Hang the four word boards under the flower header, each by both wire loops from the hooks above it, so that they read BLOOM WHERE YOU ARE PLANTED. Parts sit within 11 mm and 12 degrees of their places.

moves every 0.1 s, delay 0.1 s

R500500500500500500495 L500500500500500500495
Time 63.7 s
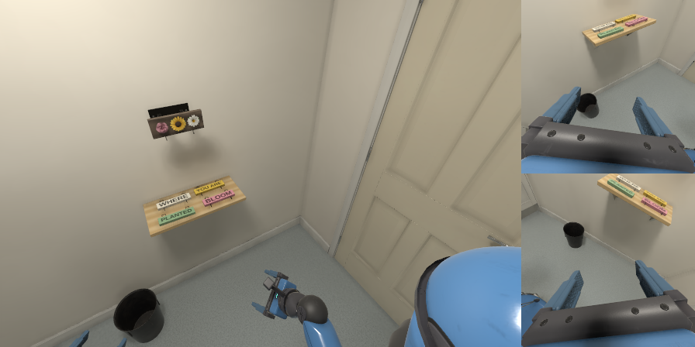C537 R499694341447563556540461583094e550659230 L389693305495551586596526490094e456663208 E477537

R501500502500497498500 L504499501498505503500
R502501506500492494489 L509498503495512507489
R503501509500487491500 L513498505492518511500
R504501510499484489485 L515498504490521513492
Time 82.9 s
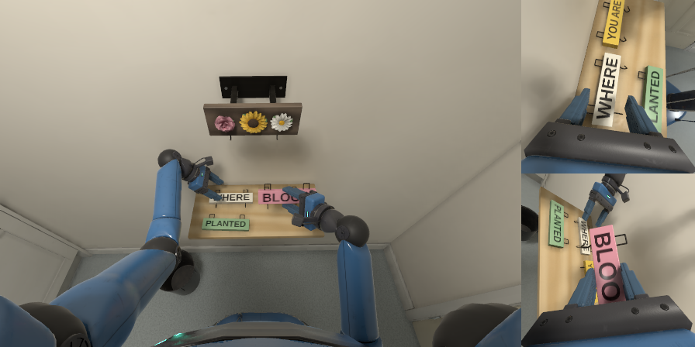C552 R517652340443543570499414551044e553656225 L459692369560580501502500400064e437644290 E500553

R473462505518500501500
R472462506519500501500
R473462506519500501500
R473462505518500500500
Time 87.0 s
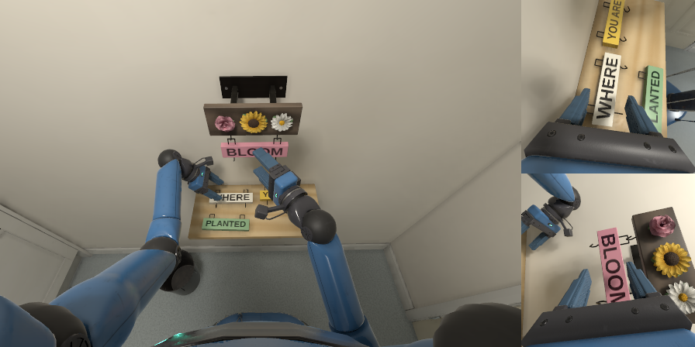C552 R498619345444503583500400503064e556657232 L459692369560580501502500400064e437644290 E500553

R533543494488502500500
R533545495488502499500
R529540496489502499500
R522530496492501499500
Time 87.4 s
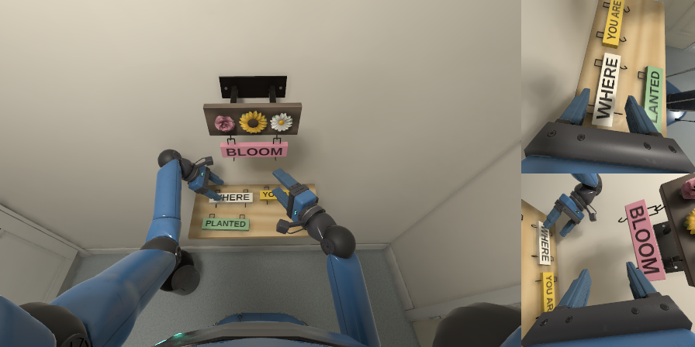C552 R511637341446516583500402519064e556655218 L459692369560580501502500400064e437644290 E500553

R513518497495501499500
R506507499
hold
R500500500500500500500
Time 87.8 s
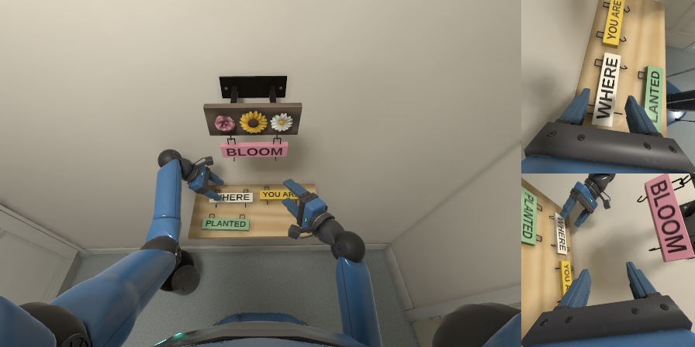C552 R518646340447524582499404527064e554654215 L459692369560580501502500400064e437644290 E500553

hold
hold
L505507500
R500499500 L511514500
L515519500
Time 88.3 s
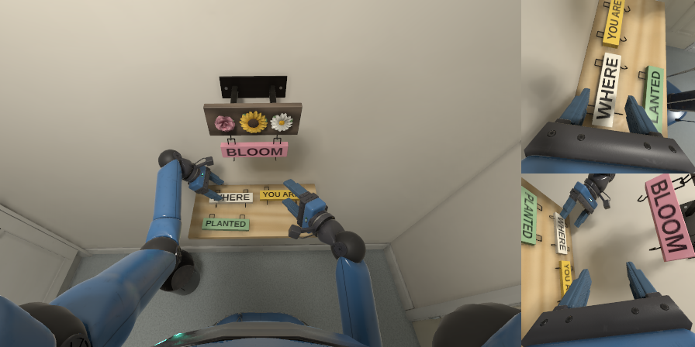C552 R518646340447524582499404527064e554654215 L460693369560580501501500400064e437644290 E500553

L516521500501500499500
L515519500
L511515500500500500488
L508512500
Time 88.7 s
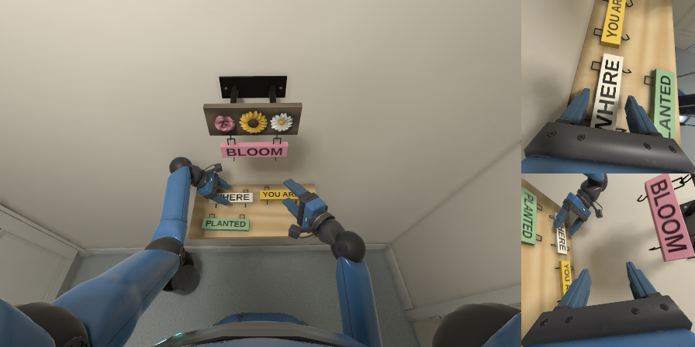C552 R518646340447524582499404528064e554654215 L466702369560580501501500400064e439644290 E500553

L507510500
L505505500
hold
hold
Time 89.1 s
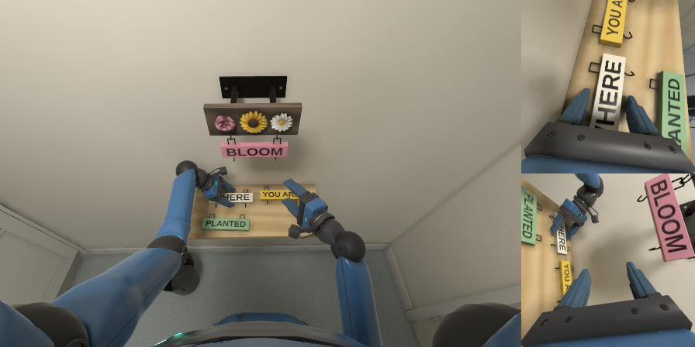C552 R518646340447524582499404527064e554654215 L470706369560580501501500400064e441643291 E500553

hold
L499500500500500500460
L499500500500500500460
L500500500500500500490
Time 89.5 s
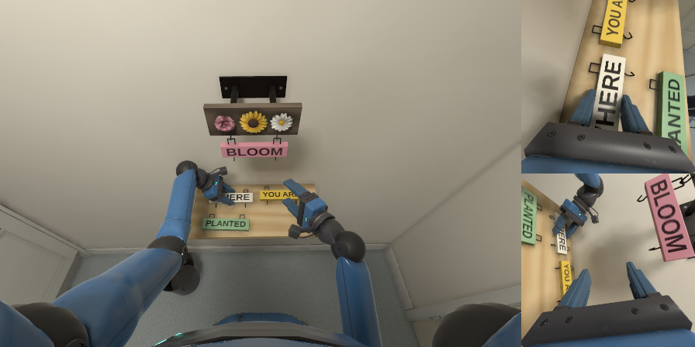C552 R518646340447524582499404527064e554654215 L470706369560580501501500400044e441643291 E500553

L500500500500500500490
L500500500500500500490
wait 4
R503506502496500500500 L497489499
R506512504491499501500 L494478498501500500500
R509517505486499501500 L495472492506500500500
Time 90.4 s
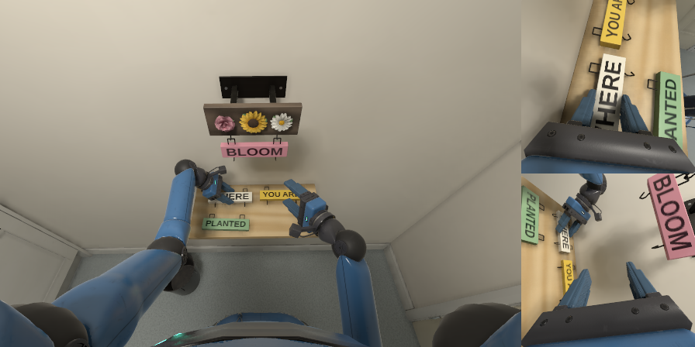C552 R519648340447527580500405532064e554654216 L469702369560580501501500400044e440644290 E500553

R512522506483499501500 L498472484511500500500
R513524506482499501500 L502476477515500500500
R513523506481499501500 L505481473517500500500
R512523507481499501500 L506484472518501500500
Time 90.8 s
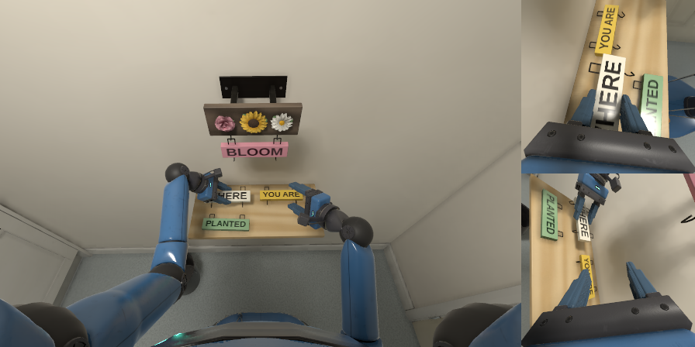C552 R524658343445545570501416554064e552656225 L468692362559579516502518402044e441651276 E500553

R511524508481499500500 L507484473519501500500
R510524510481499500500 L507484474519500499500
R509523511481499501500 L507483476518500499500
R508522513481499501500 L508482479518500500500
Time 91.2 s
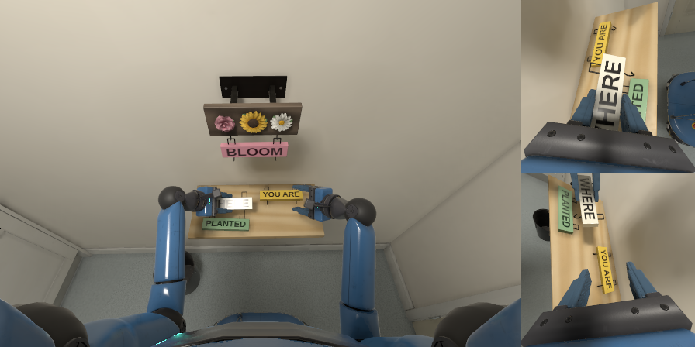C552 R529669348443564551501438578064e553658243 L471683349559570539502548412044e444658247 E500553

R507522515481499501500 L510481482518500500500
R505522517481499501500 L511479485518500500500
R503522520481499500500 L511478488519500500500
R501522524482499500500 L512477491519500500500
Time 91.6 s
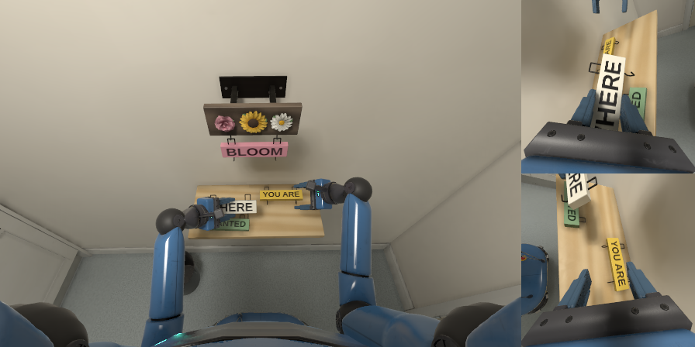C552 R531678354441574532500460592064e555657256 L475675342559559555501568427044e445658234 E500553

R499521527482499501500 L513476494518500500500
R497521529481499501500 L514475497518500500500
R496520531482500500500 L515474499519500500500
R496516526486500500500 L516473501519500500500
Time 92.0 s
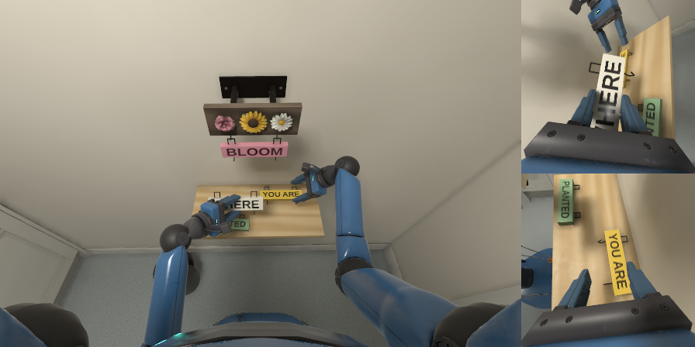C552 R530688366439579509499488599064e557650279 L481665340558542570501586448044e444656222 E500553

R497511518490500500500 L517472503518500500500
R499505508495500500500 L518471505518501500500
L518470506519501500500
L518470506518500500500
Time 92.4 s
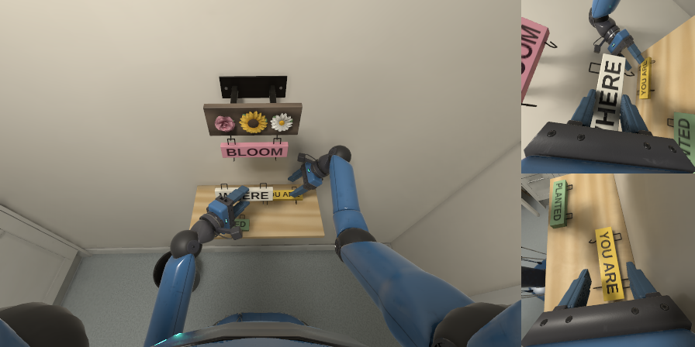C552 R530692373439579499499501600064e558641294 L488652342559521578500597474044e441655218 E500553

R500500500 L517472505517500500500
L514478504514500500500
L510485503510500500500
L505491502
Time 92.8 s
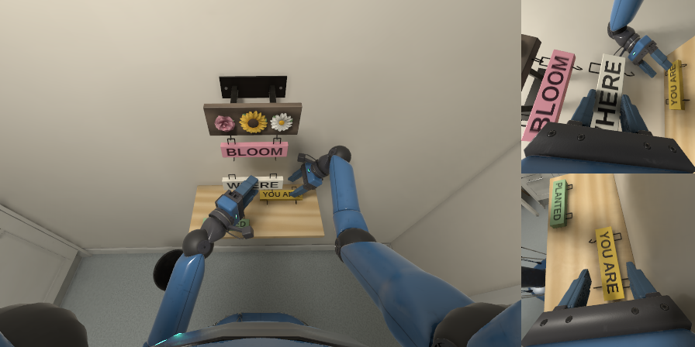C552 R530692373439579499499500600064e558641294 L495642344558503581500600497044e439655221 E500553

L501496500502500499500
L500499499
hold
hold
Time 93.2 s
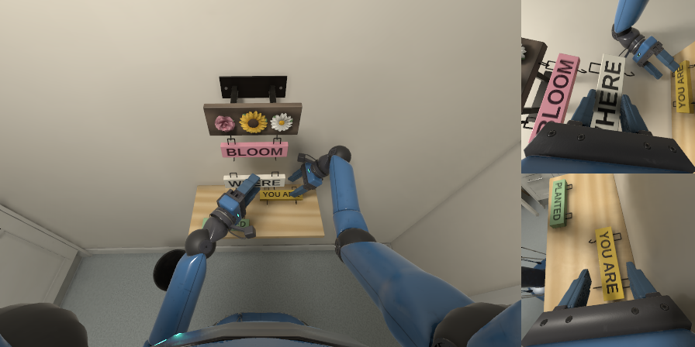C552 R530692373439579499499500600064e558641294 L496640344558499581501600500044e439656222 E500553

hold
L500493503500500501500
L501486505500501501500
L501484507
L501486508
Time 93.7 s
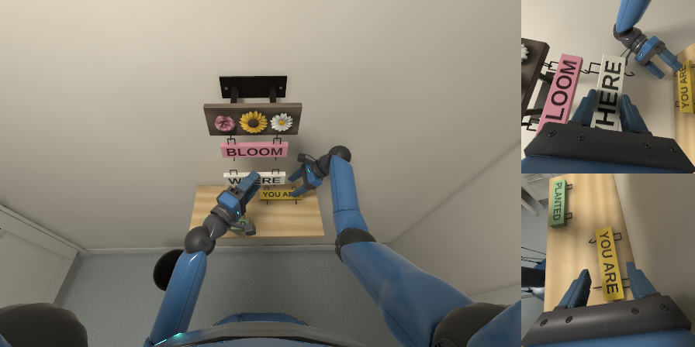C552 R530692373439579499499500600064e558641294 L496637346559500581500600500044e439656223 E500553

L501489509
L500495510500500501500
L499499510
L500502508
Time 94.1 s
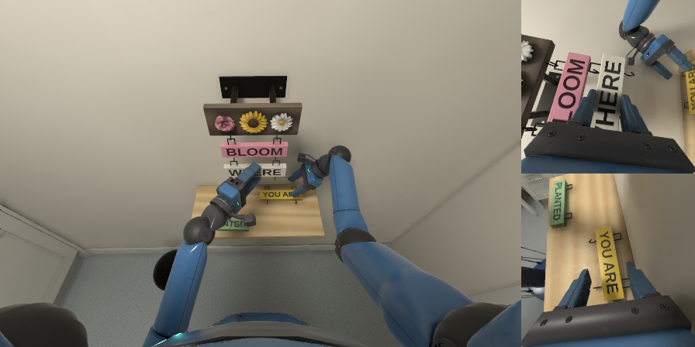C552 R530692373439579499499500600064e558641294 L496633350559500581499600500044e441657229 E500553

L500503506
L500504505
L499505503
L499506502
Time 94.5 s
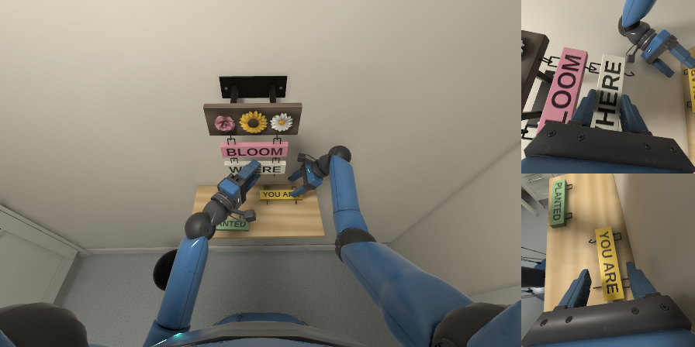C552 R530692373439579499499500600064e558641294 L496634353559500581499600500044e442657231 E500553

L500504500
hold
hold
hold
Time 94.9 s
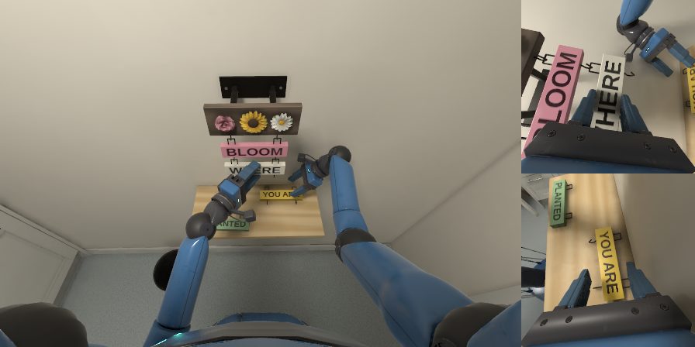C552 R530692373439579499499500600064e558641294 L496636353559500581499600500044e442657231 E500553

hold
L500500500500500500520
hold
hold
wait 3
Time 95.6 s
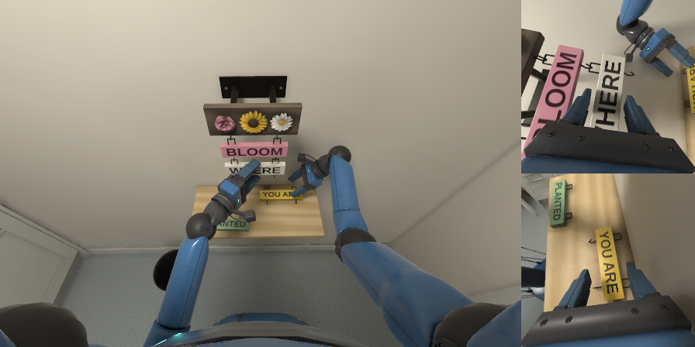C552 R530692373439579499499500600064e558641294 L496636353559500581499600500064e442657231 E500553

L499499494
L498499484
L492506477499500500500
L483518476496500500500
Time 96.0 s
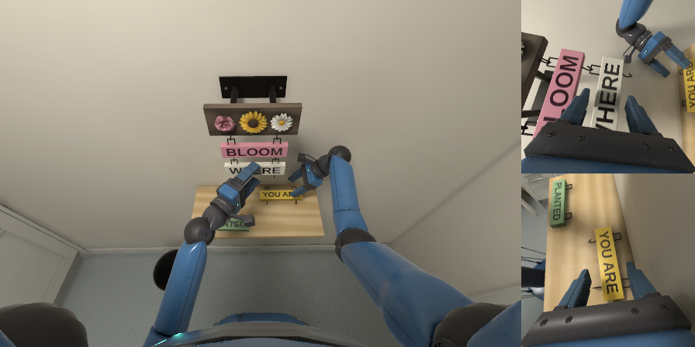C552 R530692373439579499499500600064e558641294 L495637349559501581499600500064e441657228 E500553

L475529481492499500500
L470538488489498501500
L467543493488498501500
L467545494488497501500
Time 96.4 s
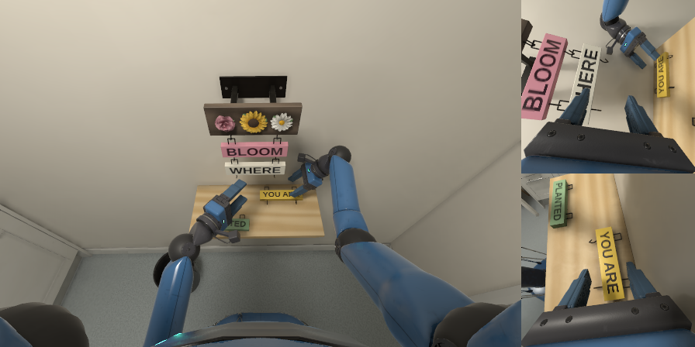C552 R530692373439579499499500600064e558641294 L484651342558512581498599487064e441654216 E500553

R500500500 L471539494490498501500
L478530495492498500500
L486518497495499500500
L494507499
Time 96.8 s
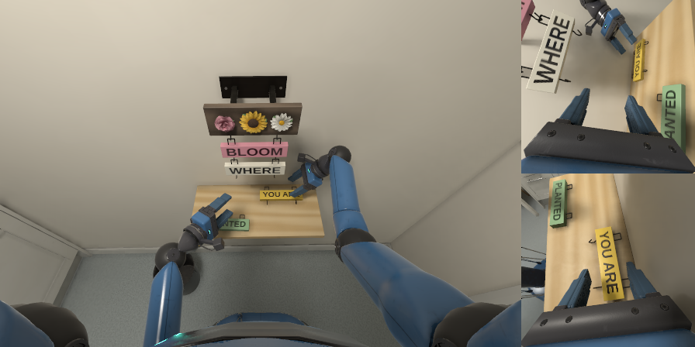C552 R530692373439579499499500600064e558641294 L472666339555523580499596473064e447653212 E500553

hold
L500500500
hold
hold
R495506500
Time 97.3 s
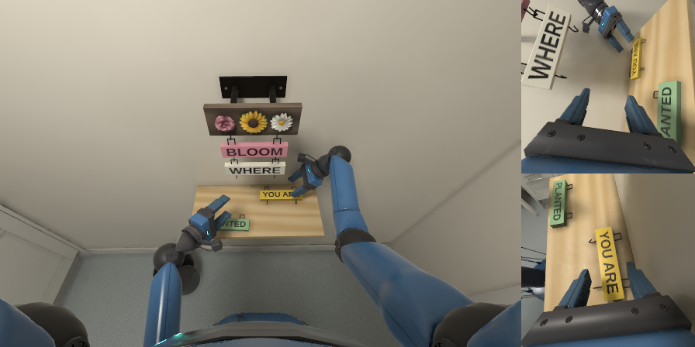C552 R529692373439579499499500600064e558641294 L471667339555524580498596473064e448653213 E500553

R489514500
R485519499
R485520499
R486518500
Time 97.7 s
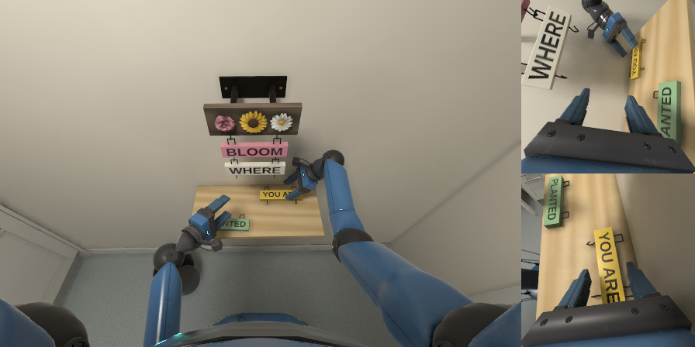C552 R524700373439579499499500600064e555641294 L471667339555524580498596473064e448653213 E500553

R489514500500500500488
R491512499
R493510499
R496505500
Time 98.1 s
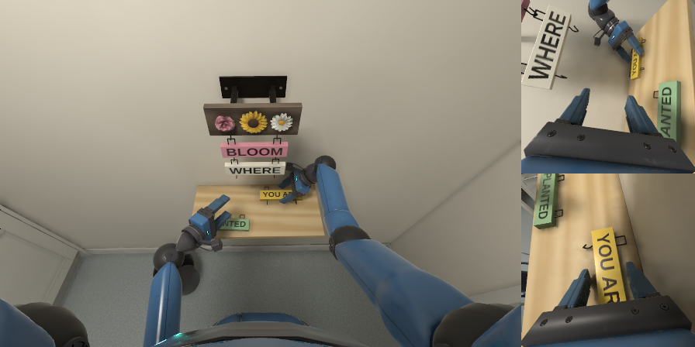C552 R520705373439579499498500600061e554640296 L471667339555524580498596473064e448653213 E500553

hold
hold
R500499500500500500460
R500500500500500500460
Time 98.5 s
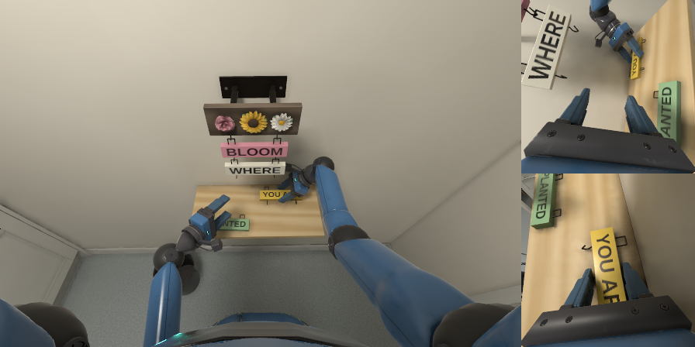C552 R519706373439579499499500600046e553640296 L471667339555524580498596473064e448653213 E500553

R500500500500500500490
R500500500500500500490
R500500500500500500490
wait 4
R503489499501500500500 L498503501495500500500
R506479498502500500500 L496507502490500500500
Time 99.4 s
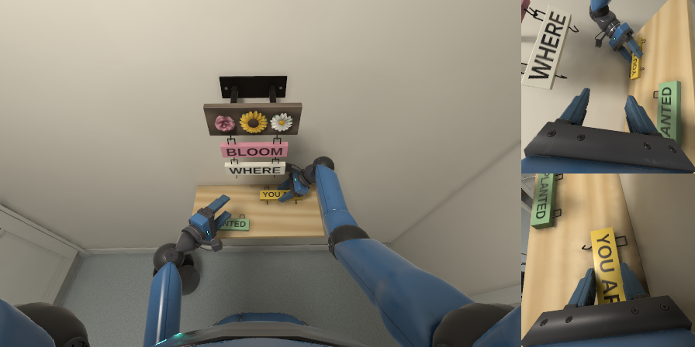C552 R519705373439579499498500600044e553639296 L471667339555525580498596472064e448653213 E500553

R506475492506500500500 L495509502487500500500
R504476485512500500500 L494512501484500501500
R501483478516500500500 L492513501482500501500
R499489475517499501500 L492513500481500500500
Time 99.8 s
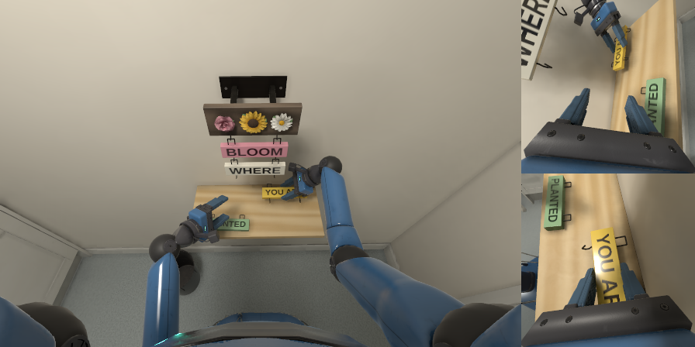C552 R522695368440579510499487599044e554646285 L469672340555541572498587452064e448655217 E500553

R497492475518499501500 L492513501481500500500
R497493476518500501500 L493513501481500500500
R496494476518500501500 L493513501481500500500
R496493476518500501500 L492512501481500501500
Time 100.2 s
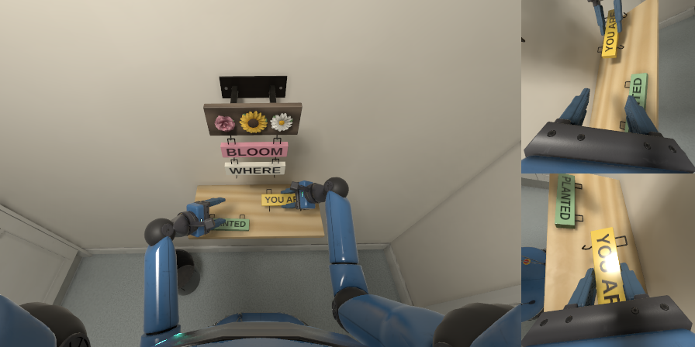C552 R520691356439572533499457590044e553656257 L465678340555562555498567426064e446657231 E500553

R496491477518500501500 L492511501481500501500
R495490479518500500500 L493512500481501500500
R493490482518500500500 L493512500481501500500
R491488485518500501500 L492511500481500500500
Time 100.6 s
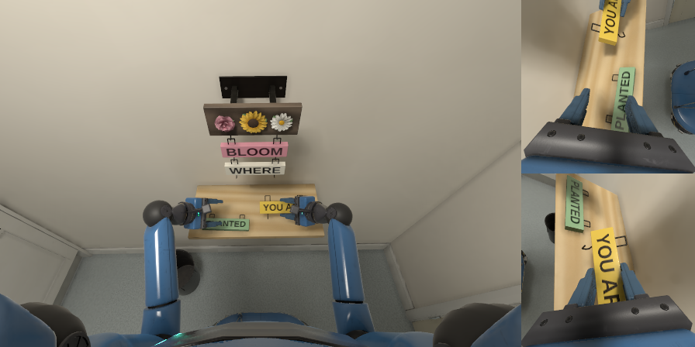C552 R519687348439562549499437578044e552658242 L462683341555574538497547412064e445658241 E500553

R490487487518500501500 L492511500481500500500
R488486489519500501500 L493511500482500501500
R486484491519500501500 L493510499482500501500
R485483493518499500500 L493509499482501500500
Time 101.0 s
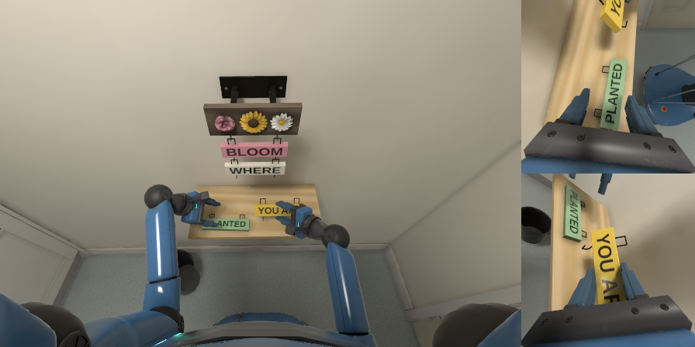C552 R513680342439543566499416554044e553656223 L459689341555583513498517401064e442657256 E500553

R484482496518499500500 L494507500486501500500
R482481499518500501500 L496505500490500500500
R480479501518500501500 L498503500
R478478502518500501500 L499501500498500500500
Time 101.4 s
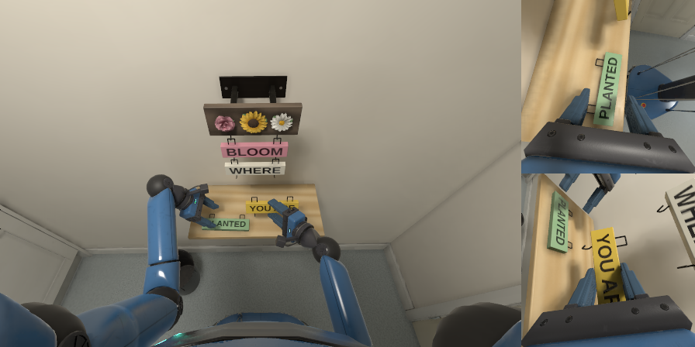C552 R506673341438526574499405533044e556655219 L457691340555583499497501400064e440655263 E500553

R477477504518500500500
R477477506517500500500
R481482506514500501500
R487488504510500501500
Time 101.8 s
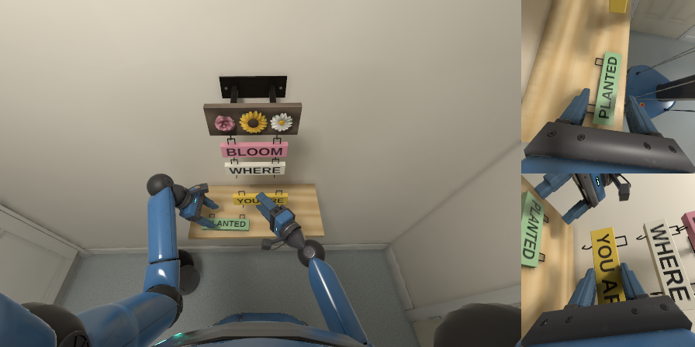C552 R496664344438506579500400507044e559656222 L456691341555583498497500400064e440655264 E500553

R493493502505500500500
hold
hold
R500499499
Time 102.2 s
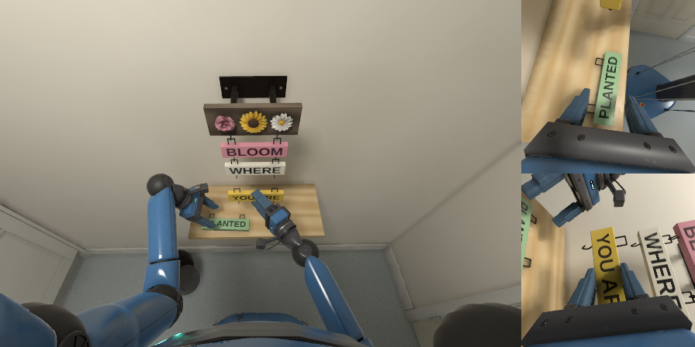C552 R494661344439500579500400500044e559656224 L457691340555583498497500400064e440655264 E500553

hold
hold
hold
R500493502501499500500
R500486505
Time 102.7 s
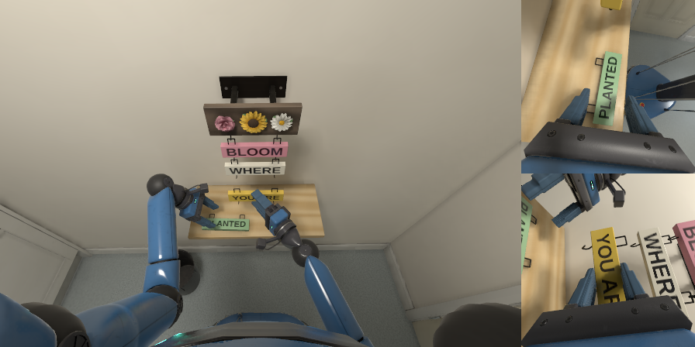C552 R494661344439500579500400501044e559656224 L457691340555583498497500400064e440655264 E500553

R499483507
R499484508
R500490509
R500495509
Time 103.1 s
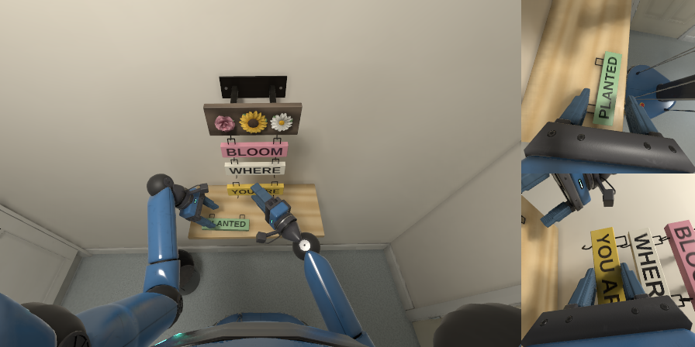C552 R493655348438500578500400500044e558657227 L457691340555583498497500400064e440655264 E500553

R500498509
R500501508
R500503507
R500504506
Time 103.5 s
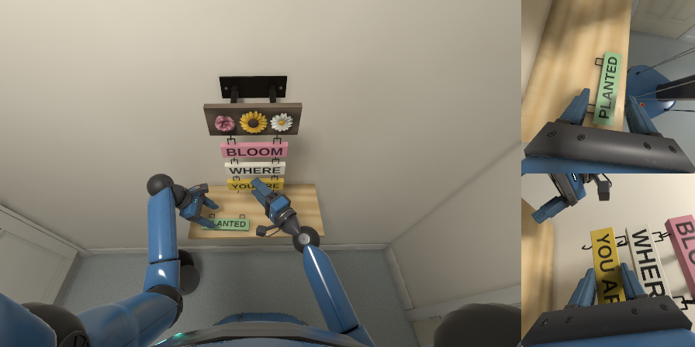C552 R493654351438500578500400500044e556657230 L457691340555583498497500400064e440655264 E500553

R500505504
R500506501
R500504500
hold
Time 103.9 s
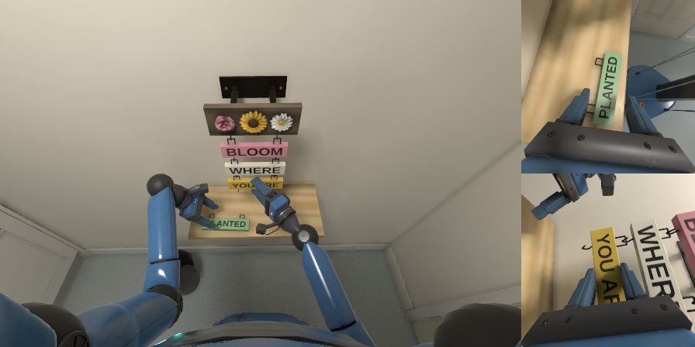C552 R493656353438500578500400500044e556657231 L457691340555583498497500400064e440655264 E500553

hold
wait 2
R500500500500500500520
hold
hold
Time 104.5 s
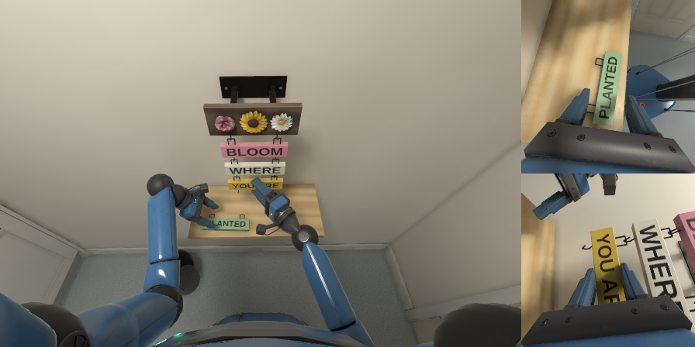C552 R493657353438500578500400500046e556657231 L457691340555583498497500400064e440655264 E500553

hold
hold
hold
R501499495
R502499487
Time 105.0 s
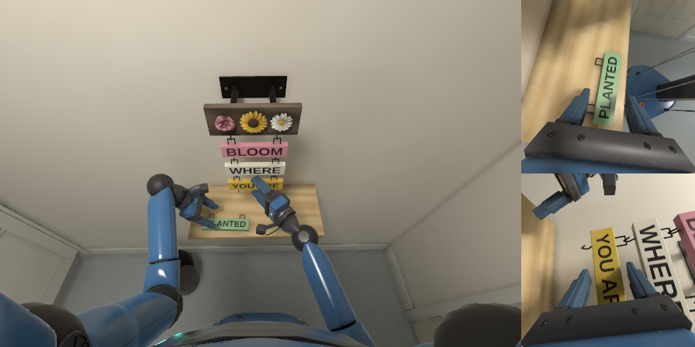C552 R493657353438500578500400500064e556657231 L457691340555583498497500400064e440655264 E500553

R507502480499500500500
R513507476497500500500
R522514479494501499500
R531522487490502499500
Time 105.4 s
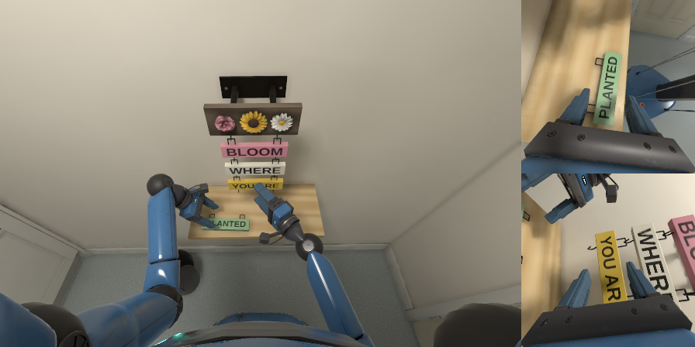C552 R498659344438503578499400503064e559655220 L457691341555583498497500400064e440655264 E500553

R535527493487503499500
R536529495487503499500
R531525496489503499500
R523519497491502499500
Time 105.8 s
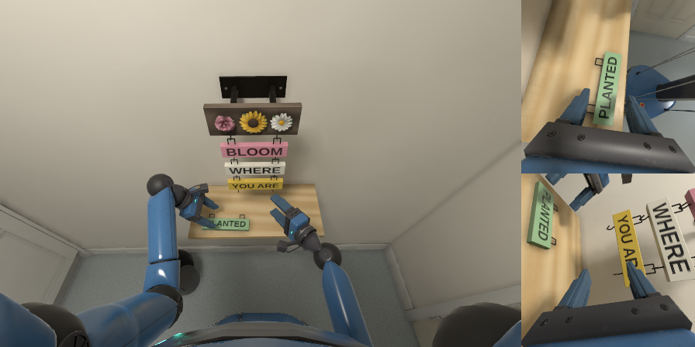C552 R513671340441518579499402521064e554654214 L456691340555583498497500400064e440655264 E500553

R514511498495501499500
R506505499498501500500
hold
hold
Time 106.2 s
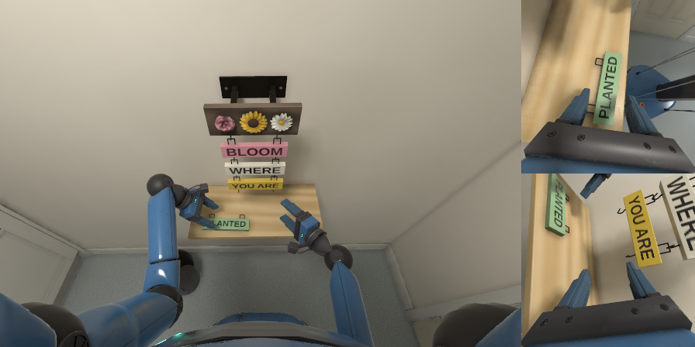C552 R518675340443524578498404528064e553654214 L457691341555583498497500400064e440655264 E500553

hold
L505507499
L510515499
L514520499
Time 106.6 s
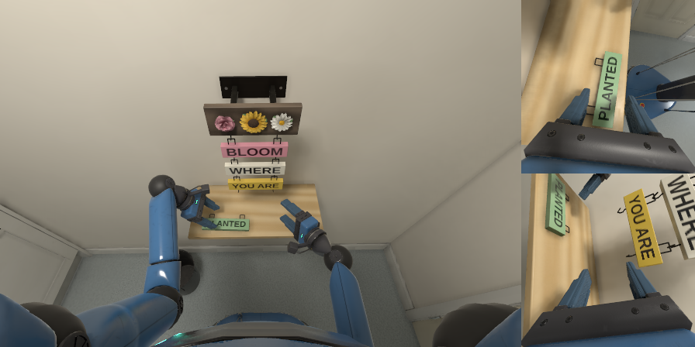C552 R518675340443524579499404528064e553654214 L458694340555583498497500400064e440655264 E500553

L515521499501499501500
L513519499
L510516499500500500488
L508513500
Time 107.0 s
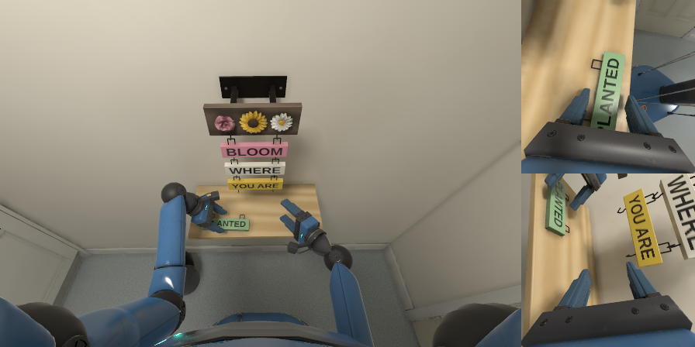C552 R518675340443524579499404528064e553654214 L464702340555584499497500400064e442656261 E500553

L506510500
L503505500
L501502499
hold
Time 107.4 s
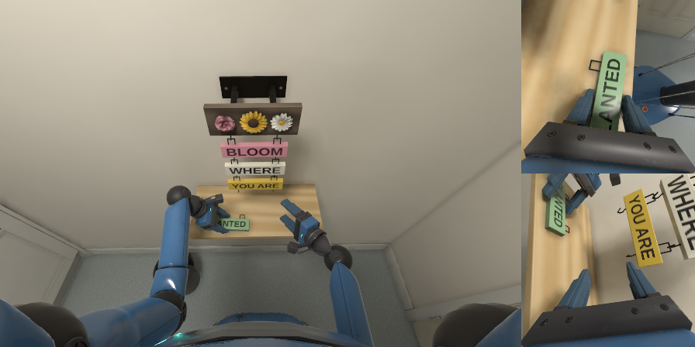C552 R518675340443524579499404528064e553654214 L466706340555584498497500400052e442656261 E500553

L500499500500500500460
L500499500500500500460
L500500500500500500490
L500500500500500500490
L500499500500500500490
